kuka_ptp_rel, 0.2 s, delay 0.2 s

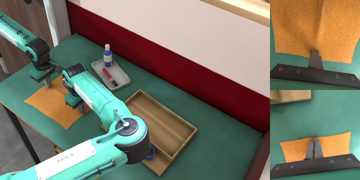R joints 97 12 -104 103 -86 77 -17, 491 47 14, 0 0 -100, -96 -28 0, 4. L joints 99 59 -108 130 87 -79 -4, 434 249 14, 0 0 -100, -96 -27 0, 0. Torso joints 505. Base. Camera 258 -565 883, 42 50 -76, 80 -60 5

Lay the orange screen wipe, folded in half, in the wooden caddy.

R: GRIP(6.8)
L: PTP_REL {A1 0.75, A2 -0.05, A3 -0.95, A4 0.00, A5 0.15, A6 0.50, A7 -0.06}
L: GRIP(51.0)
